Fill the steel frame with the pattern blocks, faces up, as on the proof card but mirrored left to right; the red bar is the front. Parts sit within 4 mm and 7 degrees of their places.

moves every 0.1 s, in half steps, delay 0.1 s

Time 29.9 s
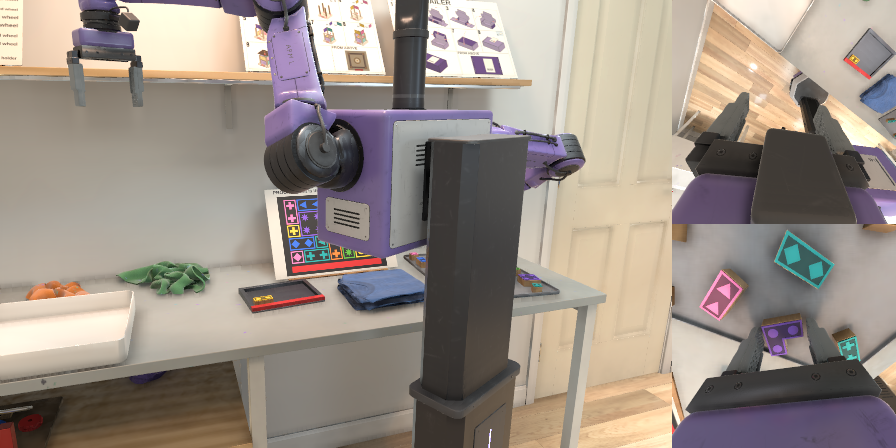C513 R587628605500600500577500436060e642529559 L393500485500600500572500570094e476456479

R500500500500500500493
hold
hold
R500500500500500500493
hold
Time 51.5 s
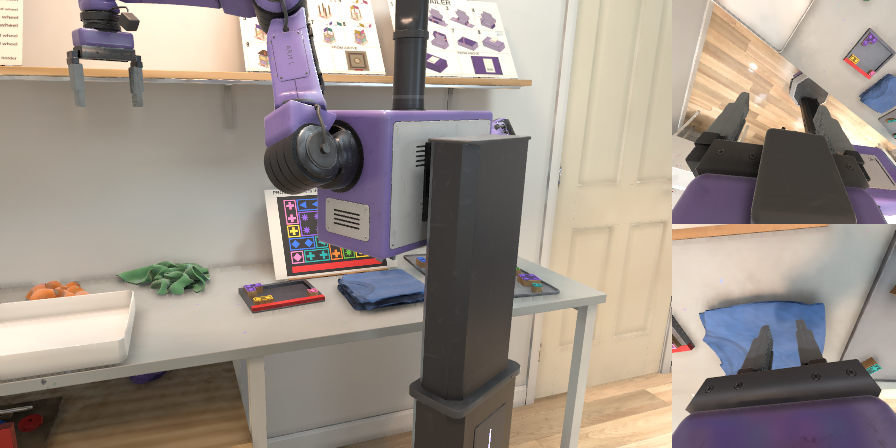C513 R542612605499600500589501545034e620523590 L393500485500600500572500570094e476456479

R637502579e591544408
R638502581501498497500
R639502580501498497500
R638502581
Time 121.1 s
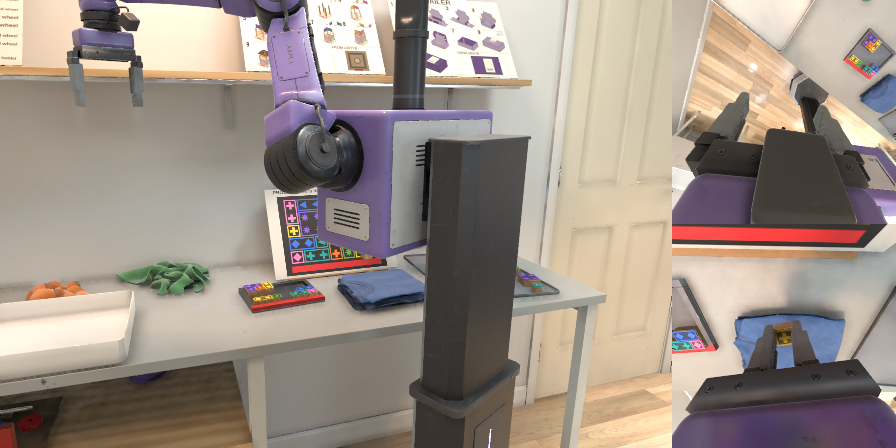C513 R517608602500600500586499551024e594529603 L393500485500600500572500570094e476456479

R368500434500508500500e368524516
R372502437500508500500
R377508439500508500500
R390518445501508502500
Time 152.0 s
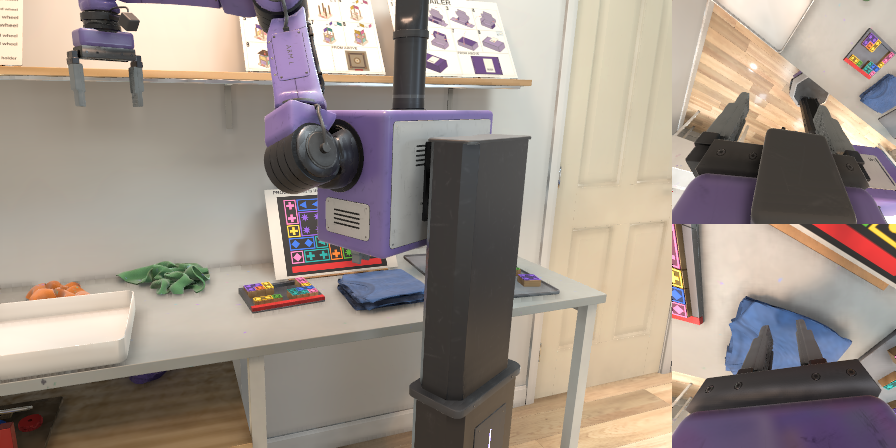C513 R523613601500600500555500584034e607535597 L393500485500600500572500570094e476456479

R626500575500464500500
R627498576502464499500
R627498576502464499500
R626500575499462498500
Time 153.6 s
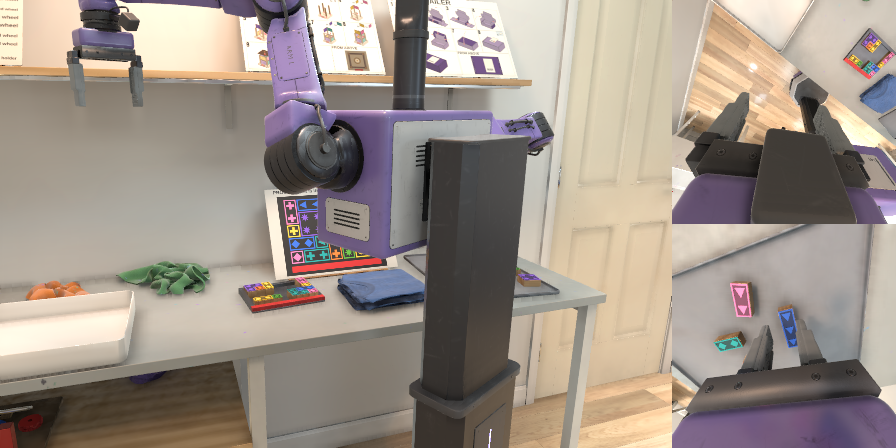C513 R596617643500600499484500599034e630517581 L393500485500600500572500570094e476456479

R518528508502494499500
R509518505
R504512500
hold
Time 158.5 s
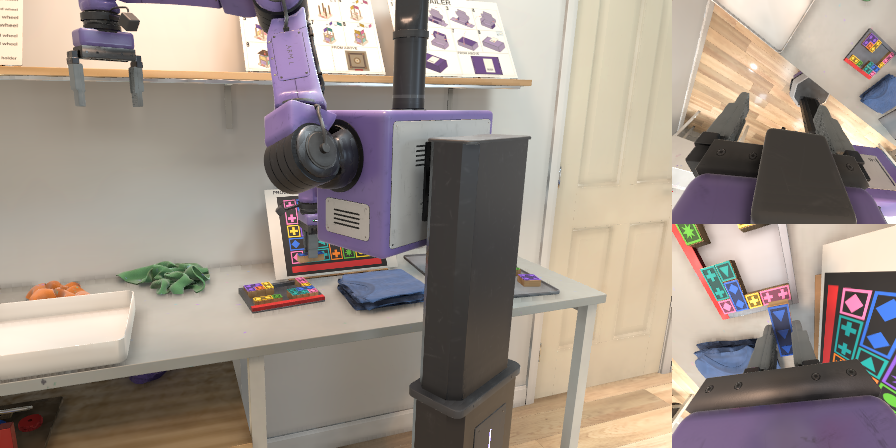C513 R478608595501600500461500592024e564545601 L393500485500600500572500570094e476456479

R409536461501494502500
R431544472
R449548479
R467544487501498502500
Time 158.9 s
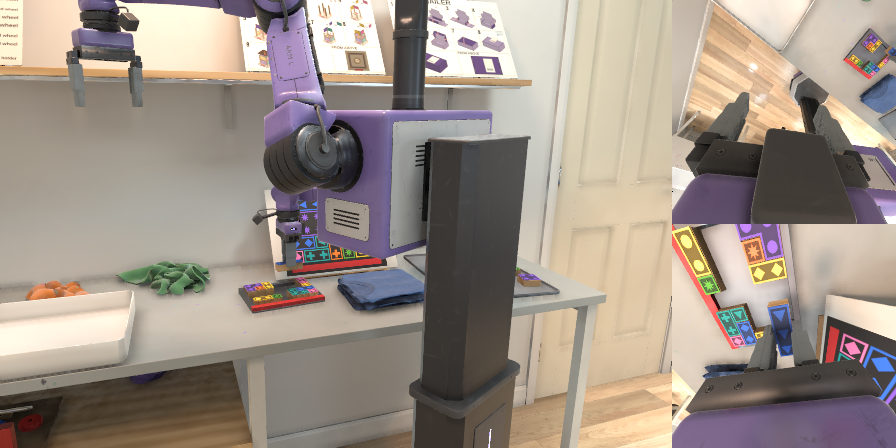C513 R463615589500600500458500591024e546549594 L393500485500600500572500570094e476456479

R482540492
R492528497
R497518499
hold
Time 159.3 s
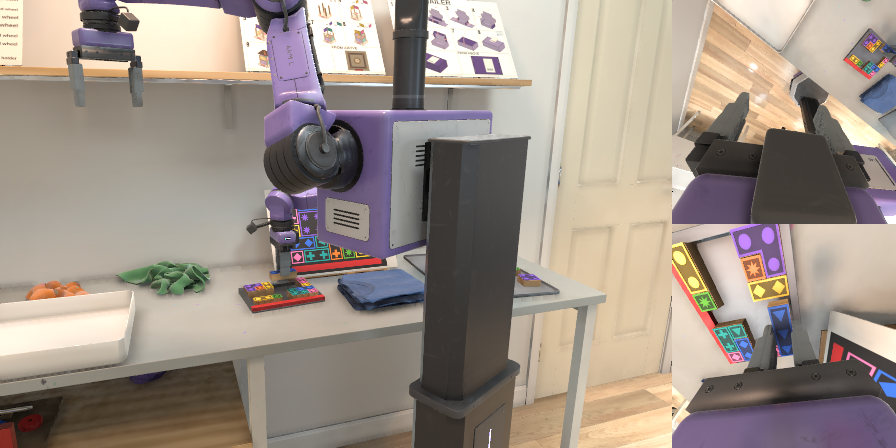C513 R461620588500600500458500591024e543551591 L393500485500600500572500570094e476456479

hold
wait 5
R501502502
R501506502
R501512502
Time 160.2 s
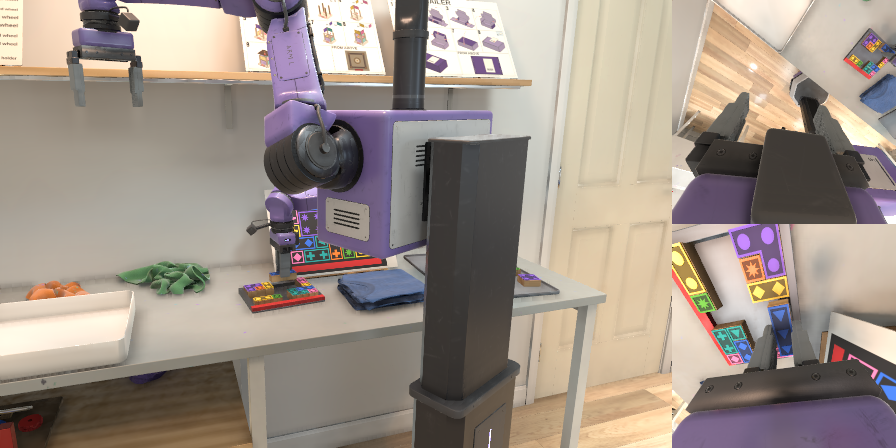C513 R461620588500600500458500591024e543551591 L393500485500600500572500570094e476456479

R503518501
R502526499
R502528499
R500528500
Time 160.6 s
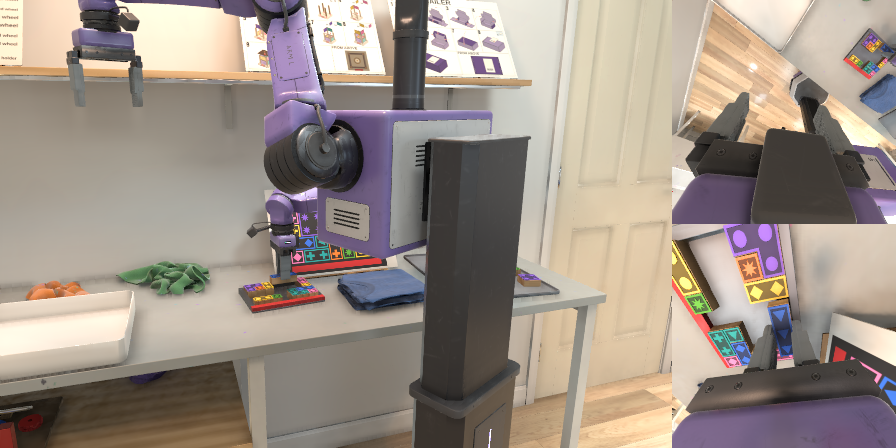C513 R461623588500600500458500591024e543553590 L393500485500600500572500570094e476456479

R499522503
R499516503
R499510503
hold
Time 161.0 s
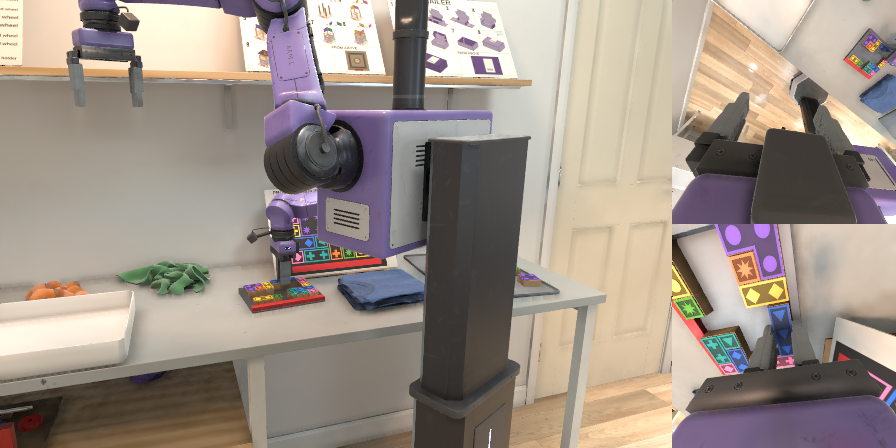C513 R461627588500600500458500591024e543554589 L393500485500600500572500570094e476456479

hold
hold
hold
R500500500500500500536
hold
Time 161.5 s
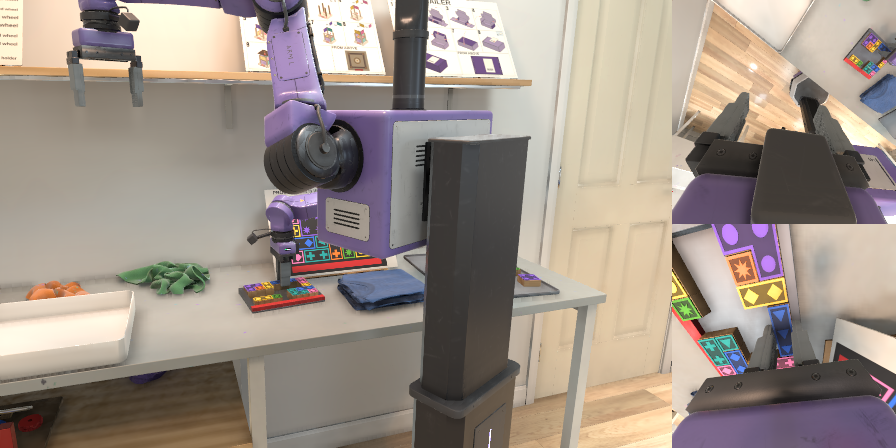C513 R461627588500600500458500591024e543554589 L393500485500600500572500570094e476456479

hold
hold
R500492500
R500476500
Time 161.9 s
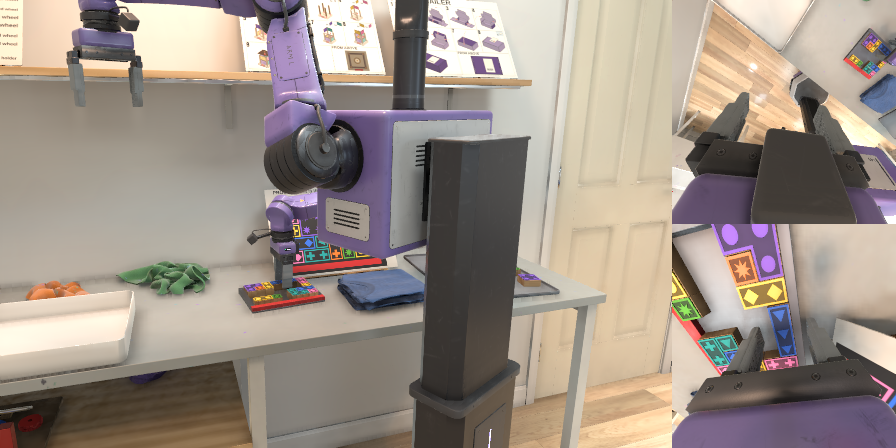C513 R461627588500600500458500591060e543554589 L393500485500600500572500570094e476456479

R512460502e515488516
R531446503500502500500e534484527
R561442506500504500500e561482540
R592442509500506500500e593480549
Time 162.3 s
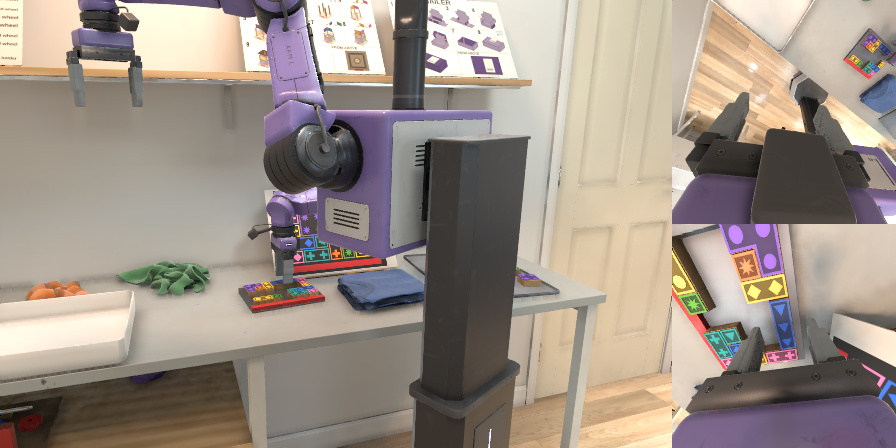C513 R463621588500600500458500591060e547552593 L393500485500600500572500570094e476456479

R618450511499508498500e617480550
R636462513499508498500
R647476513499508498500
R651486513499508498500
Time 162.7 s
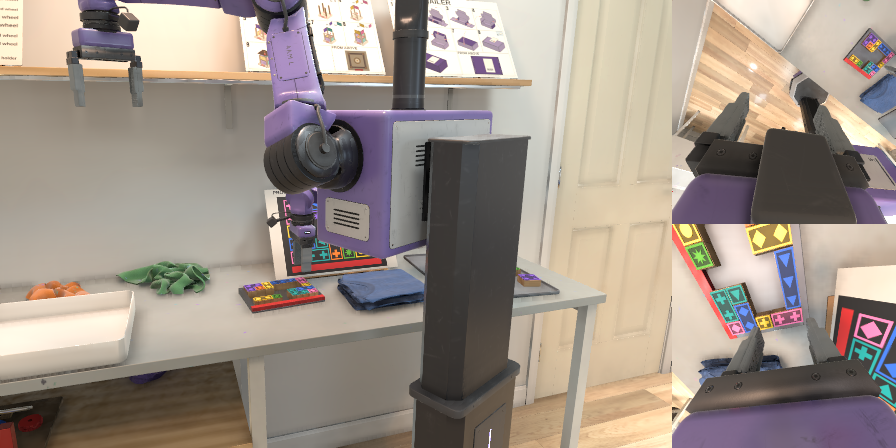C513 R480614590499600501462499592060e566549600 L393500485500600500572500570094e476456479

R653494512499510498500
R651496513499510498500
R651500513499510498500
R651500513497508499500e645456479
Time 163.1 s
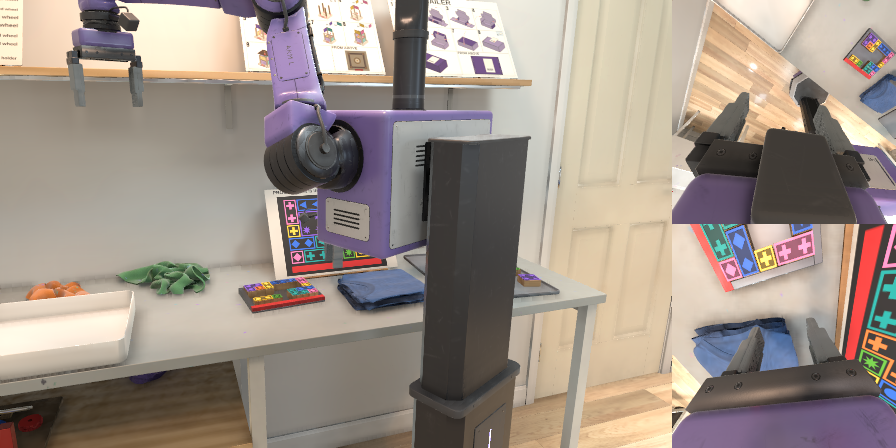C513 R503613592499600501466499594060e589544601 L393500485500600500572500570094e476456479

R653500512499508498500e645446468
R653500512499508498500
R651500513499510498500
R651500511499510498500
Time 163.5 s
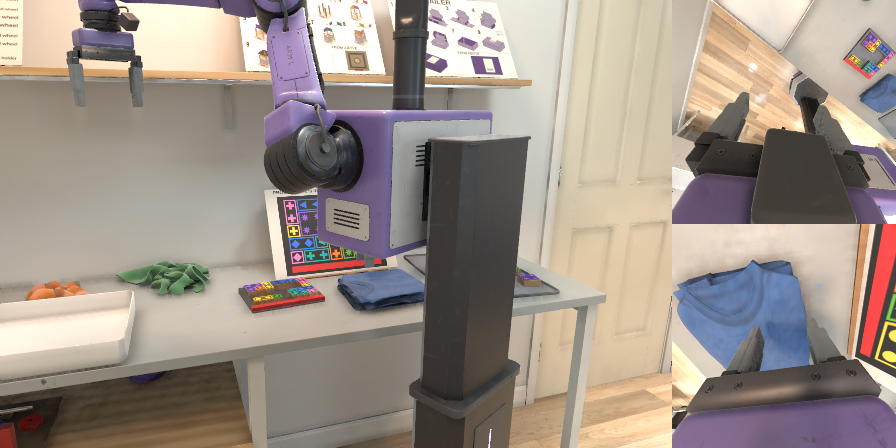C513 R527613594499600500470499596060e611534595 L393500486500600500572500570094e476456479

R649500512499510498500
R649500512499508498500
R650498514499508498500
R650498514500508500500
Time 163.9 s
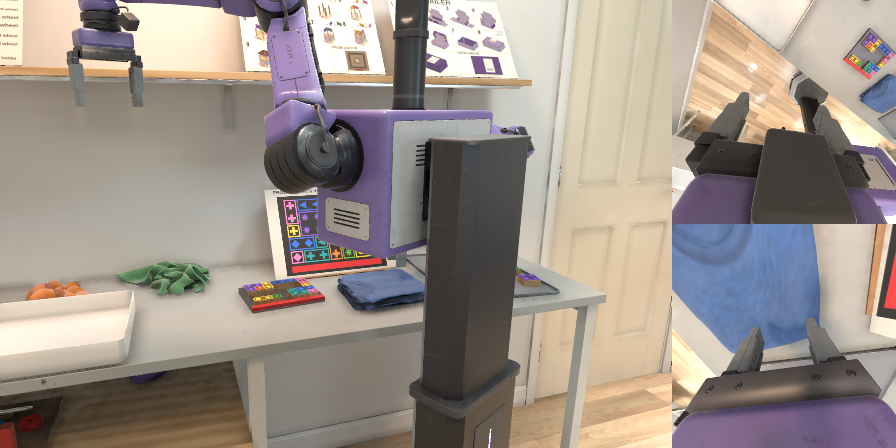C513 R550613595500600500475500597060e627519584 L393500485500600500572500570094e476456479

R649498512500510500500e562398411
R649500512500510500500e547404412
R649500512500510500500e535412415
R650500514499508498500e527422421
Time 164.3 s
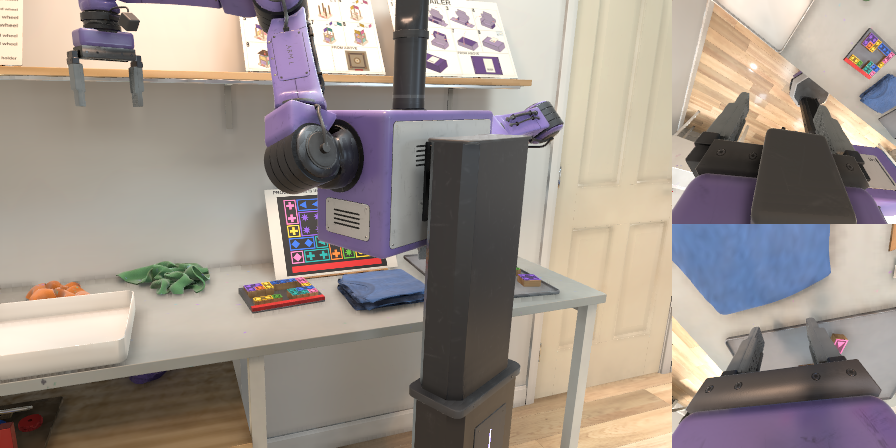C513 R573613597500600500480500598060e635504571 L393500485500600500572500570094e476456479

R650498514499508498500
R651498513499508498500
R651498513500510500500
R651500513500510500500
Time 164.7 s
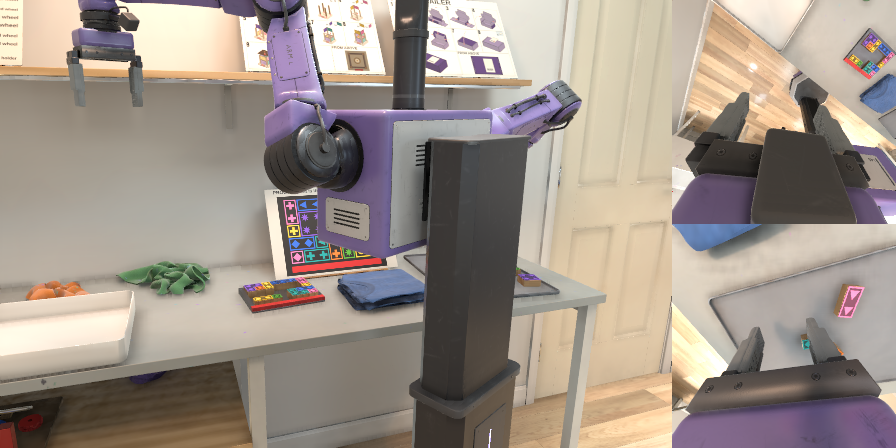C513 R596613599500600500484500599060e638495559 L393500485500600500572500570094e476456479

R650500514500510500500e508476450
R650500514500508500500e507486458
R648502515500508500500
R641506513500508500500
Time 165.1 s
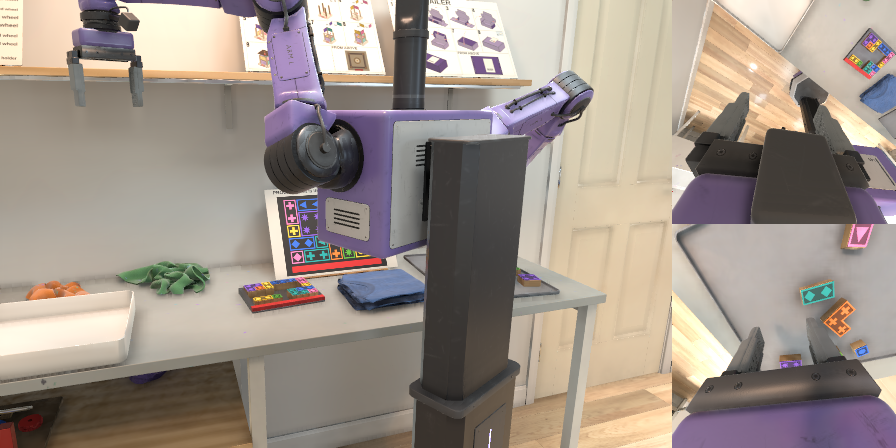C513 R617613600500600500489500599060e639492553 L393500485500600500572500570094e476456479

R627514512502508499500
R611522508501508497500
R588528506
R565534506499504498500
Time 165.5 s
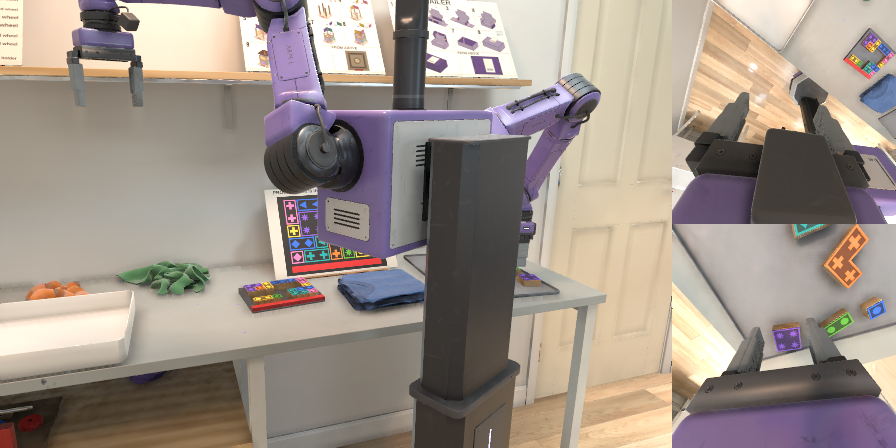C513 R639615602500600500494500600060e642496548 L393500485500600500572500570094e476456479

R545534506
R527530504500502500500
R515524500
R506516500
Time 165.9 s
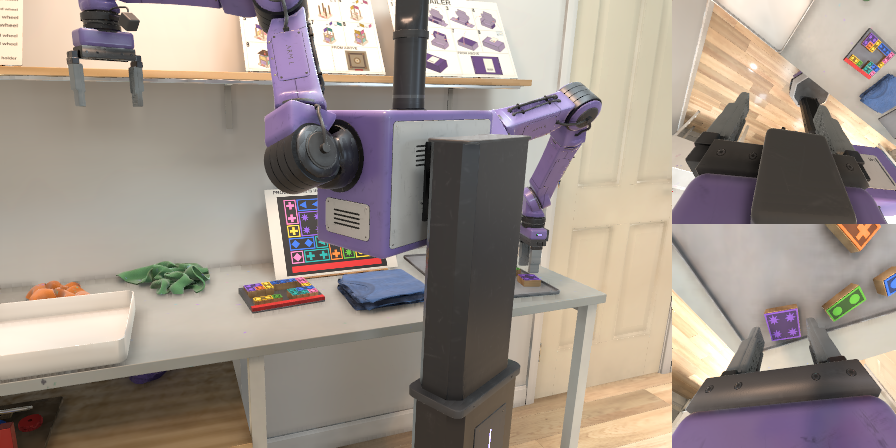C513 R647620602500600500495500600060e643500550 L393500486500600500572500570094e476456479

hold
hold
hold
hold
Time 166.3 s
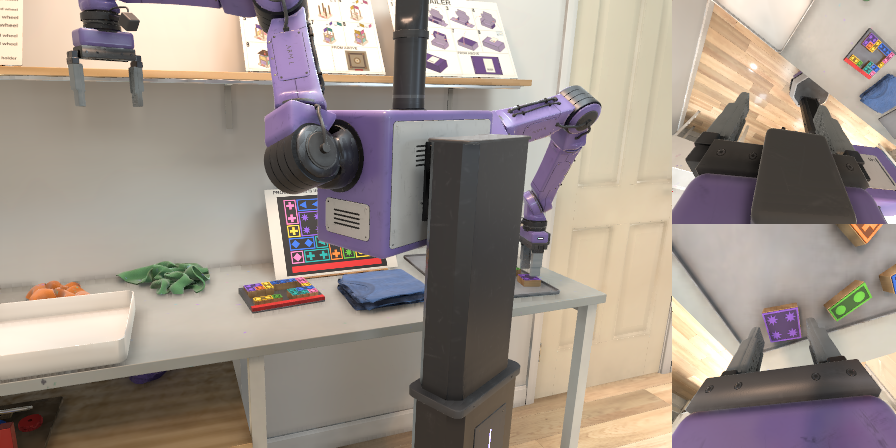C513 R647622602500600500495500600060e643501550 L393500485500600500572500570094e476456479

R501514497e498504512
R501526497
R501532497
R499528498
hold
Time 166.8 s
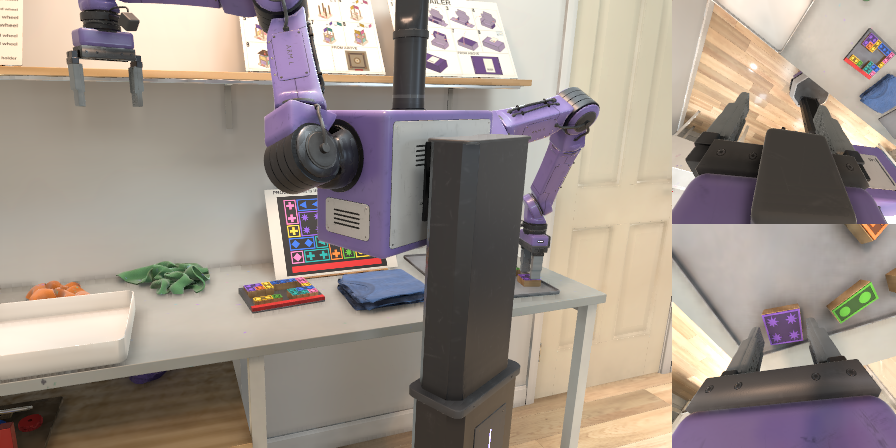C513 R647625602500600500495500600060e643503553 L393500485500600500572500570094e476456479

hold
R500502500
hold
hold
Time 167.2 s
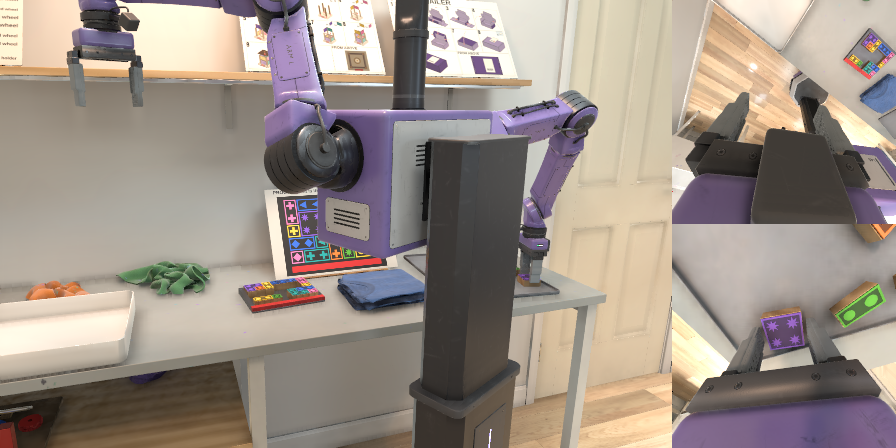C513 R647627602500600500495500600060e643503553 L393500485500600500572500570094e476456479

hold
R500500500500500500493
hold
R500498500500500500493
hold
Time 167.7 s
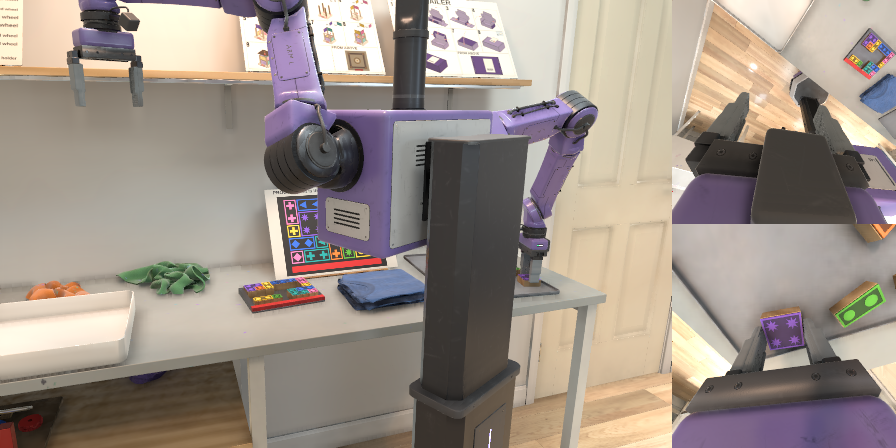C513 R647627602500600500495500600051e643503553 L393500485500600500572500570094e476456479

R500500500500500500493
hold
R500490500
R500474500
R493452498500502500500
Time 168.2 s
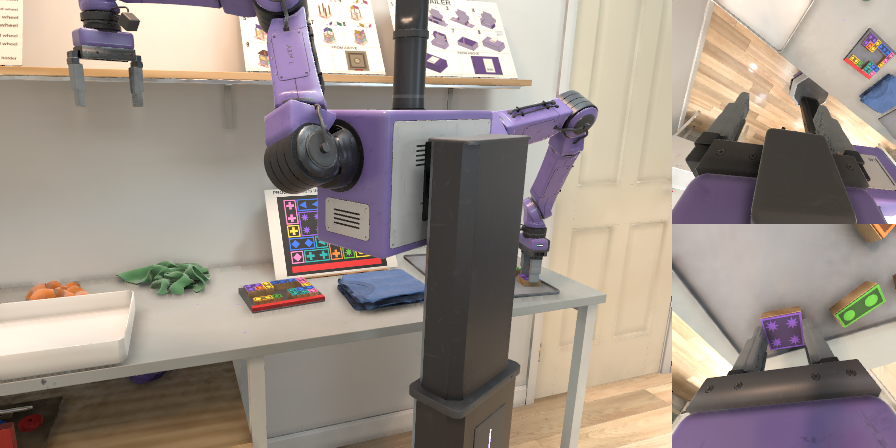C513 R647626602500600500495500600050e643503553 L393500486500600500572500570094e476456479

R479432495500504500500
R456422492500510500500e488442470
R426422488500516500500
R398434487500520500500
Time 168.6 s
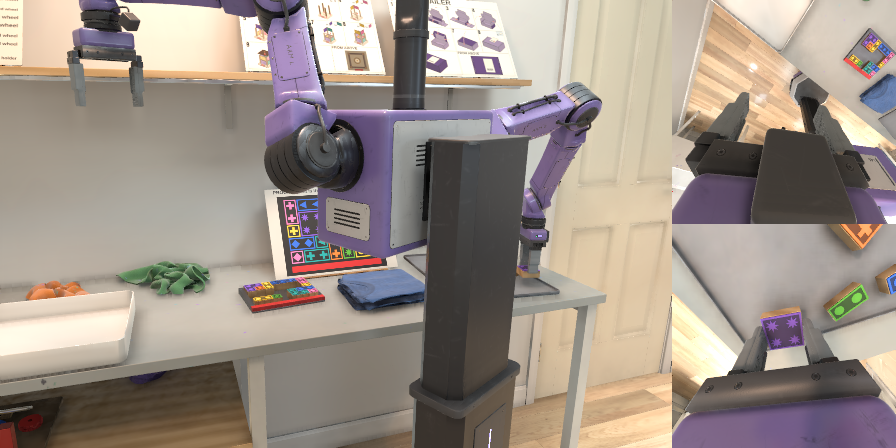C513 R644616601500600500498500600050e642495548 L393500485500600500572500570094e476456479

R375450483498524501500
R362468482498526501500
R356482480498526501500e482478526
R354490480500526500500e484490536
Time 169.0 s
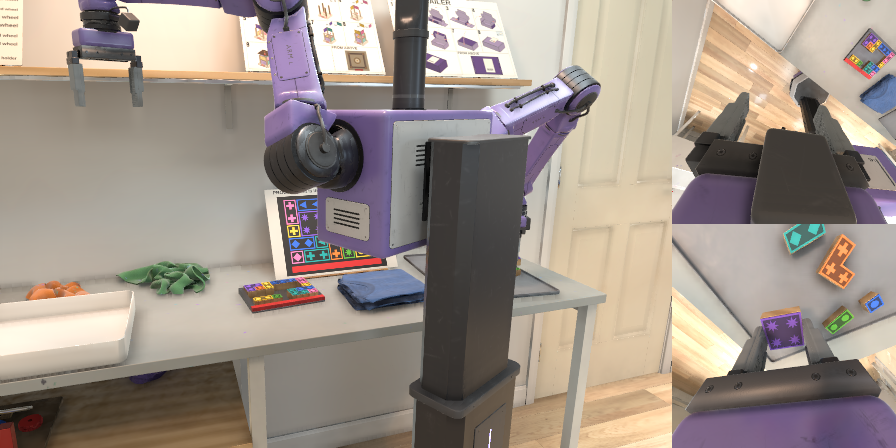C513 R625609599500600500511500599050e639489548 L393500485500600500572500570094e476456479

R354496478501526502500e487502544
R352498479501528502500
R352500479501528502500
R354500478500528500500
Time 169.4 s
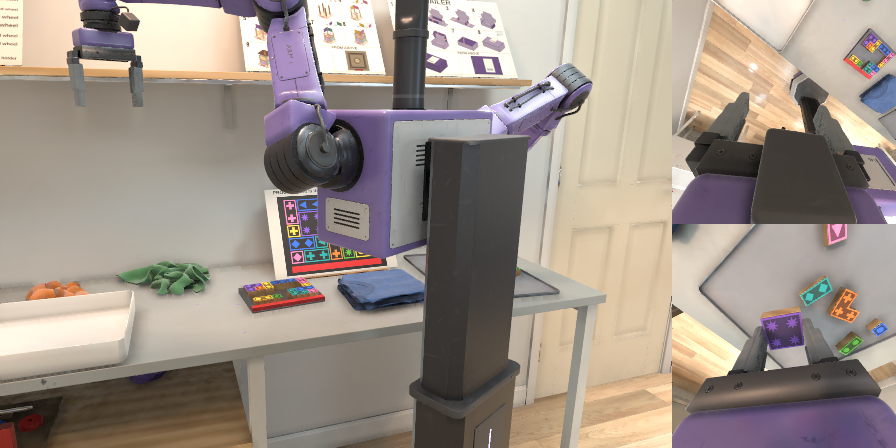C513 R602608597500600500525500597050e637490556 L393500485500600500572500570094e476456479

R354500480500528500500
R354500480500526500500
R353500481501526502500
R353498481501526502500
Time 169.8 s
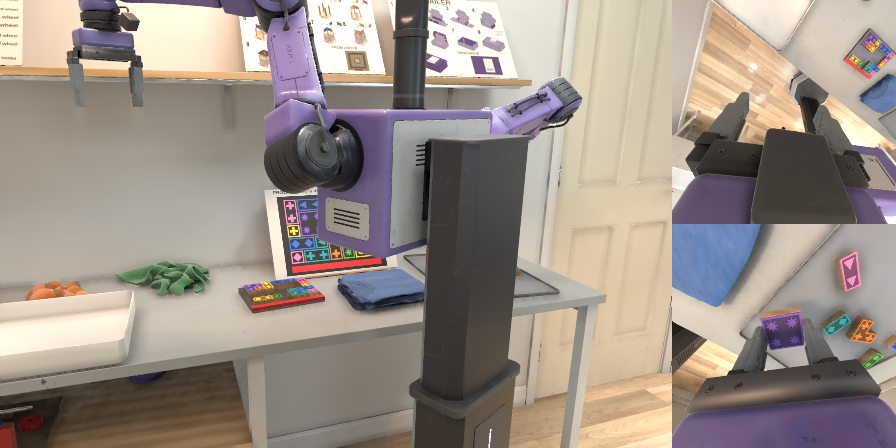C513 R580608594501600499539500592050e636500567 L393500485500600500572500570094e476456479

R353498481501528502500
R353498481501528502500
R354500478501528502500
R354500478500526500500
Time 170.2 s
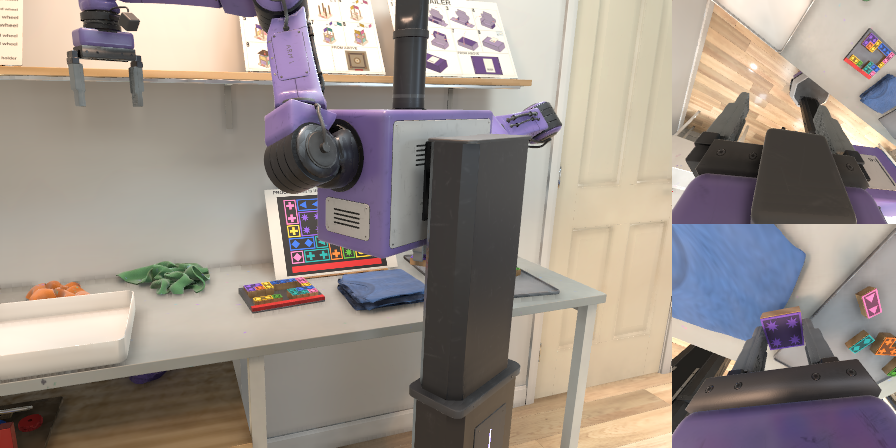C513 R557608591500600500552500586050e629516582 L393500485500600500572500570094e476456479

R354498478500526500500
R353498481500526500500e390614570
R352498479501528502500
R354500478501528502500
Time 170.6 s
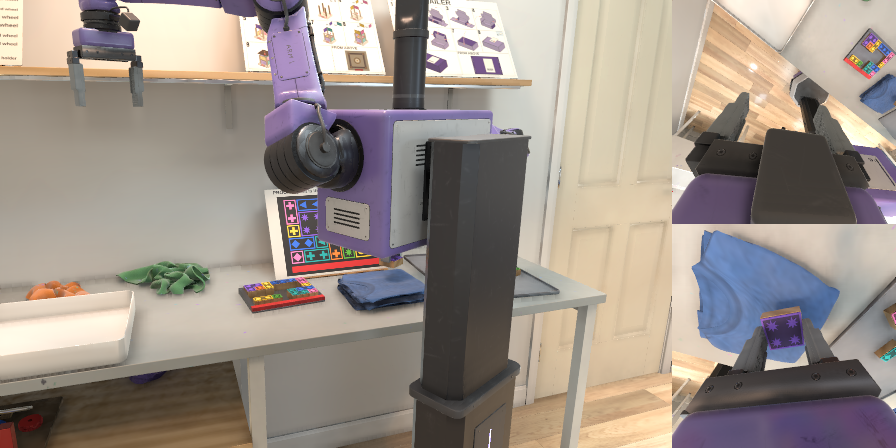C513 R534608589500600500563500578050e613533594 L393500486500600500572500570094e476456479

R354500478501528502500
R354498478500526500500
R354498478500526500500
R354498478500526500500
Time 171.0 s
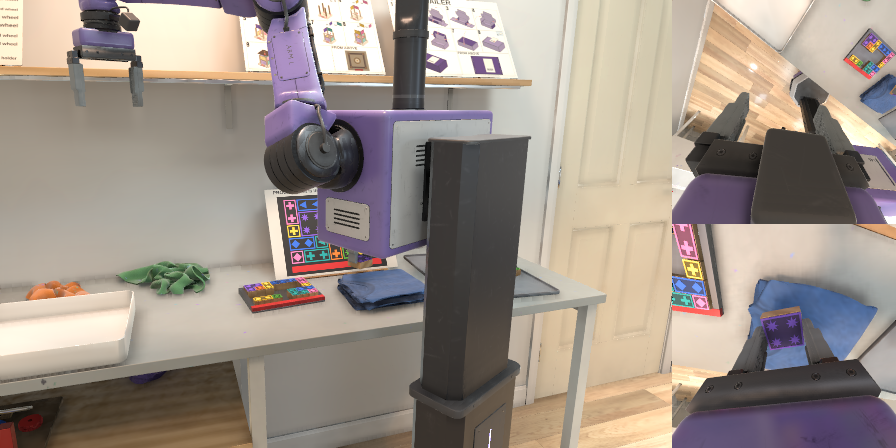C513 R511608586500600499574500567050e591545600 L393500485500600500572500570094e476456479

R354500478501526502500
R356502480501526502500e359536485
R363508481501526502500
R377516482501524502500
